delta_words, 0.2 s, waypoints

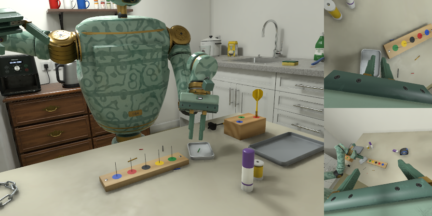R -328 -7 605, 78 54 -32, -46 14 -88, 110. L 83 277 665, -16 91 -39, -98 -11 15, 17. Camera 339, -2 27 96, 100 6 0

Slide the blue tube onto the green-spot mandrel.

R right 0 L left 26 up 9 near 39 tipaway 10 ccw 12 tipleft 1 open 7
